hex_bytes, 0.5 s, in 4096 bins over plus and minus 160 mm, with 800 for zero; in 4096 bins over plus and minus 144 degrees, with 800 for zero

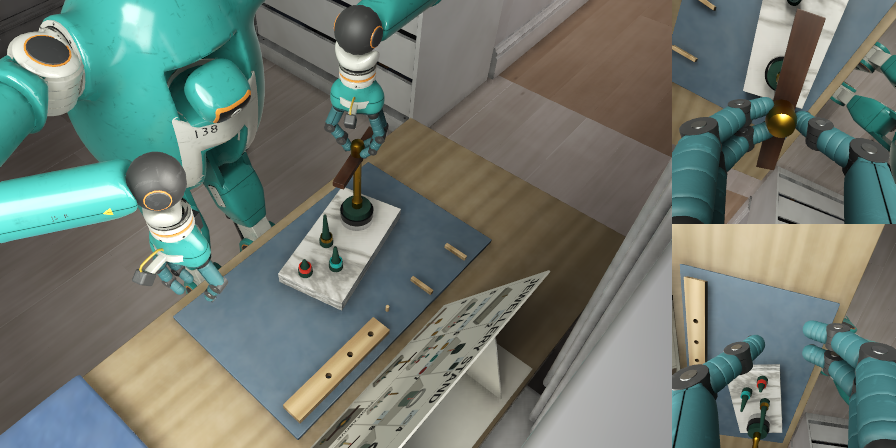R -232 757 501, 0 100 0, -89 0 45, 32, tips 0 -25 145, 12 24 147, -12 24 146. L 21 738 790, -1 100 0, -97 -1 23, 15, tips 0 16 144, 12 -16 146, -12 -15 145. Base. Camera 980, -2 77 64, 100 2 0

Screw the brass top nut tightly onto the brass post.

800800800800800800BDE8008008008008008008008008007E47FA8037FA7F6B81FF2800800800800800800800800800800800800
